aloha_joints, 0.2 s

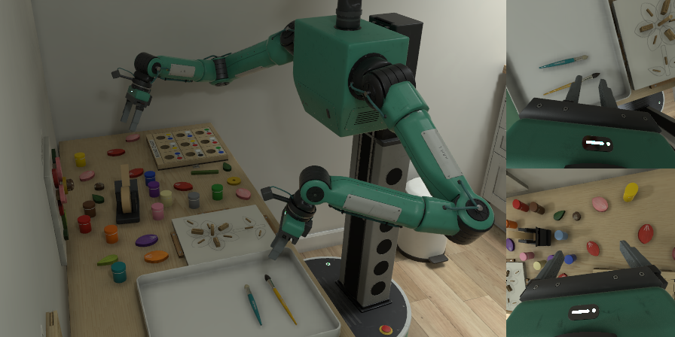R joints 41 52 -32 101 -121 82 29, 657 -368 185, 44 14 -89, 5 -99 -13, 110. L joints -8 57 6 125 -117 81 -5, 466 396 121, 35 -21 -91, -52 -85 0, 34. Torso joints 679. Base. Camera 957 1387 936, -35 -81 -47, -92 40 1
[-0.135, 0.999, 0.100, 2.178, -2.049, 1.410, -0.084, 0.31, 0.720, 0.910, -0.563, 1.769, -2.116, 1.438, 0.499, 1.00, 0.679, 0.000, 0.000, 0.000]

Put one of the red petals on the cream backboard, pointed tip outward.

[-0.134, 1.000, 0.100, 2.179, -2.048, 1.411, -0.083, 0.31, 0.729, 0.923, -0.574, 1.769, -2.174, 1.479, 0.482, 1.00, 0.678, 0.000, 0.000, 0.000]
